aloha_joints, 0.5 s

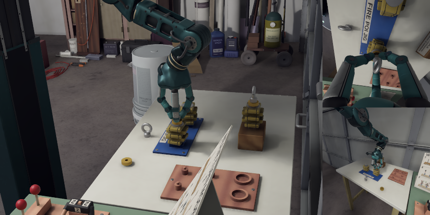R joints -2 49 19 3 -108 4, 523 18 101, 1 0 -100, 100 -4 1, 14, tips 0 -14 152, 13 8 152, -14 8 152. Torso joints 824. Base. Camera 1071 -977 647, -47 78 -42, 87 49 -5
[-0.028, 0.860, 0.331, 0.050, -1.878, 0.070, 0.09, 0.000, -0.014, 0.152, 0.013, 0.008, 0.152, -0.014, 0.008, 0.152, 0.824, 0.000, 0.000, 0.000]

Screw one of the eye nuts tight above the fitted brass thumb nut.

[0.103, 0.555, 0.941, 0.632, -1.793, 1.163, 0.00, 0.000, -0.003, 0.147, 0.001, 0.000, 0.145, -0.001, 0.000, 0.145, 0.824, 0.000, 0.000, 0.000]
